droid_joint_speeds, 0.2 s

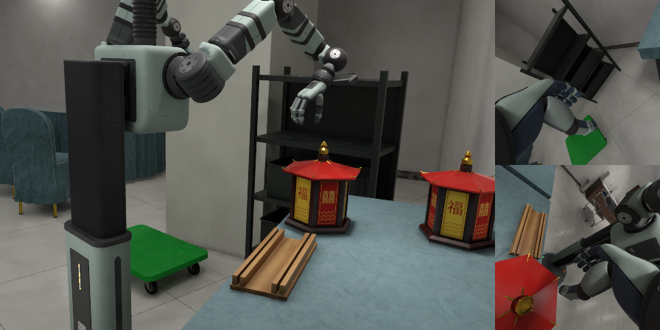R joints 139 12 3 86 69 -86 123, 398 -325 332, 1 2 -100, -97 24 0, 49, tips 12 9 104, 18 70 105, 4 70 105, -11 70 102. L joints 170 -19 -38 123 -41 -18 -1, 452 267 429, 0 -1 -100, -100 0 0, 51, tips 13 -7 104, 18 -71 105, 3 -71 105, -11 -71 102. Torso joints 837. Base. Camera -672 -1080 487, 71 66 -22, 69 -73 4

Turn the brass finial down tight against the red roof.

[0.66, -0.10, 0.22, 1.02, -0.33, 0.50, -0.11, 0.39, 0.000, 0.000, 0.000, 0.000, 0.000, 0.000, 0.000, 0.000, 0.000, 0.000, 0.000, 0.000, -0.02, 0.01, 0.01, -0.04, 0.00, -0.01, 0.02, 0.36, 0.000, 0.000, 0.000, 0.000, 0.000, 0.000, 0.000, 0.000, 0.000, 0.000, 0.000, 0.000, -0.004, 0.000, 0.000, 0.00]
